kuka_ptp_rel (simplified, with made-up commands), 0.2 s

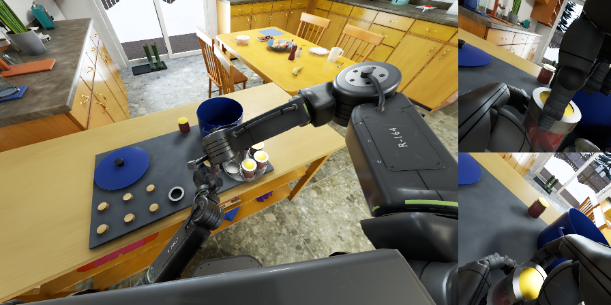R joints 99 20 -113 118 48 -68 97, 457 16 127, 0 0 -100, 97 25 0, 48, tips 14 9 105, 20 70 105, 5 71 106, -8 36 47, -18 35 43. L joints -3 9 -46 121 -49 -67 127, 454 16 83, 73 -52 -45, -58 -81 0, 51, tips 13 -8 105, 20 -71 106, 6 -71 106, -8 -35 48, -18 -35 43. Torso joints 719. Base. Camera 128 -9 583, 61 -8 -79, -12 -99 0

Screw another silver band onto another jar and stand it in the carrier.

R: PTP_REL {A1 2.90, A2 3.47, A3 -4.13, A4 -1.77, A5 4.89, A6 18.68, A7 -22.78}
R: GRIP(33.4)
R: SET_thumb({thumb_x 0.3, thumb_y 0.9, thumb_z -0.9})
L: PTP_REL {A1 3.38, A2 9.51, A3 0.49, A4 1.89, A5 14.25, A6 8.74, A7 -3.89}
L: GRIP(54.8)
L: SET_thumb({thumb_x 0.1, thumb_y 3.4, thumb_z 0.0})
L: SET_index({index_x 0.3, index_y -2.8, index_z -0.1})
L: SET_middle({middle_x 0.1, middle_y -2.7, middle_z 0.0})
SET_torso({t1 1.8})
